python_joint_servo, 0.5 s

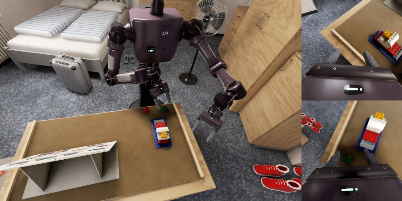R joints 6 17 -37 131 -67 -84 -93, 386 6 102, 58 25 -78, 41 -91 0, 76. L joints 43 34 -29 84 -73 -23 -126, 625 140 118, 41 -50 -76, -77 -64 0, 76. Torso joints 731. Base. Camera 888 -215 781, -62 16 -77, 20 98 5
right.servo_j([0.108, 0.289, -0.641, 2.285, -1.169, -1.469, -1.622])
right.gripper.move(0.076)
left.servo_j([0.753, 0.594, -0.501, 1.460, -1.266, -0.402, -2.193])
left.gripper.move(0.076)
torso.move(0.731)
base.move(0.000, 0.000, 0.000)

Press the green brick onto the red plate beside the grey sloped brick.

right.servo_j([0.254, 0.490, -0.861, 2.306, -1.067, -1.319, -1.537])
left.servo_j([0.751, 0.595, -0.501, 1.461, -1.264, -0.402, -2.195])
torso.move(0.732)
